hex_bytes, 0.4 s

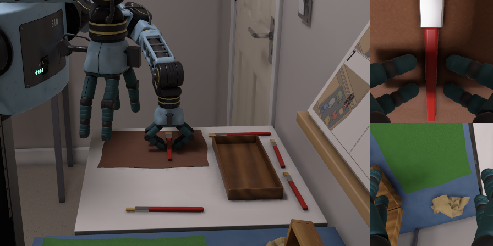R -119 355 912, 0 100 0, 27 0 96, 112, tips 19 -66 131, 19 66 131, -19 66 131, -19 -66 131. L -38 683 1503, 0 100 -1, 100 0 4, 27, tips 19 22 109, 19 -22 109, -19 -22 108, -19 22 109. Base. Camera 678, 0 37 93, 100 -1 0

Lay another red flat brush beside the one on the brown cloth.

8008008008008008000008008008008008008008008008008008008006E17F45CB80281A9C2C1A80080080080080080080080180E80080180E800800800
